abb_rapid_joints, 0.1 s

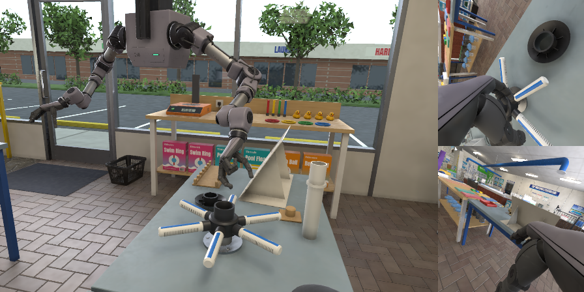R joints -51 58 106 -37 -39 134, 322 -525 213, 38 0 -93, 65 -71 26, 96, tips 15 -12 123, 26 105 124, 5 106 125, -16 106 122, -40 102 103. L joints -23 57 88 48 -34 -63, 362 655 160, 21 64 -74, -60 68 42, 63, tips 15 -8 124, 24 -85 125, 5 -86 125, -11 -40 66, -27 -38 59. Torso joints 601. Base. Camera 1174 1000 497, -86 -45 -25, -48 88 4
T_ROB_R: MoveAbsJ [-51.5,57.8,106.0,-37.4,-38.8,133.6], vmax, fine, tool0;
T_ROB_R: g_MoveTo 96.0;
T_ROB_R: Set_thumb [15.0,-12.1,123.1];
T_ROB_R: Set_index [25.9,105.4,124.4];
T_ROB_R: Set_middle [5.0,106.3,125.3];
T_ROB_R: Set_ring [-16.1,106.2,121.7];
T_ROB_R: Set_little [-39.7,102.0,103.2];
T_ROB_L: MoveAbsJ [-23.3,56.7,88.2,48.0,-33.6,-62.7], vmax, fine, tool0;
T_ROB_L: g_MoveTo 62.6;
T_ROB_L: Set_thumb [14.9,-8.2,124.2];
T_ROB_L: Set_index [24.0,-85.5,125.4];
T_ROB_L: Set_middle [5.0,-86.1,125.0];
T_ROB_L: Set_ring [-11.3,-40.2,66.3];
T_ROB_L: Set_little [-27.0,-37.6,59.0];
Set_torso [601.5];
Set_base [0.0,0.0,0.0];

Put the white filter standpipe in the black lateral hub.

T_ROB_R: MoveAbsJ [-51.5,57.7,106.0,-37.4,-38.8,133.5], vmax, fine, tool0;
T_ROB_L: MoveAbsJ [-23.2,57.5,86.9,39.0,-32.4,-47.3], vmax, fine, tool0;
T_ROB_L: Set_thumb [14.9,-8.0,124.2];
T_ROB_L: Set_index [24.0,-85.7,125.3];
T_ROB_L: Set_middle [5.0,-86.3,125.0];
T_ROB_L: Set_ring [-11.4,-40.2,66.3];
T_ROB_L: Set_little [-27.5,-38.1,58.3];
Set_base [0.1,0.0,0.0];
